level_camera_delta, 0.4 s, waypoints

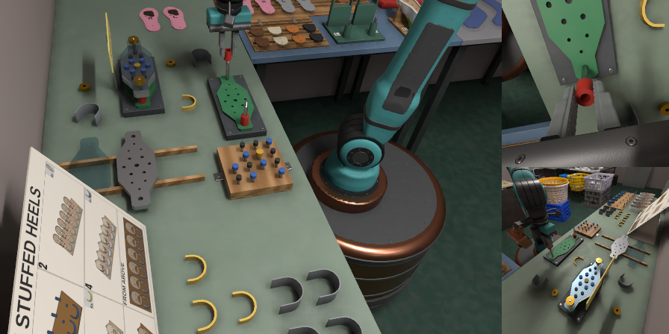R -20 632 1046, 0 100 0, -96 0 -26, 20. Camera 1512, 5 72 69, 100 -7 0

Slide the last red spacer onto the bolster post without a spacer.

R500550500500500500495
